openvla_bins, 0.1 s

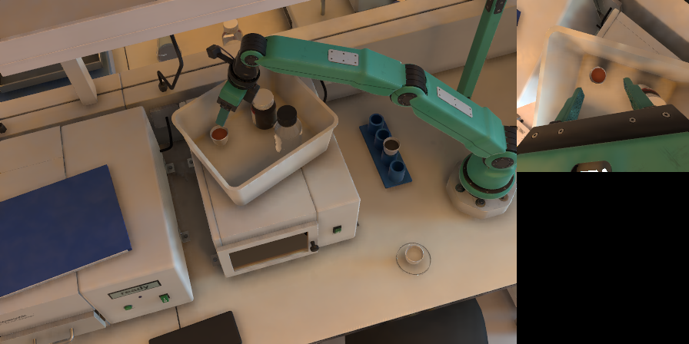R -70 -150 1414, -27 47 84, 41 -74 54, 72. Camera 1478, -8 -51 -86

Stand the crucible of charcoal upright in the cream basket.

152 112 122 128 133 131 181
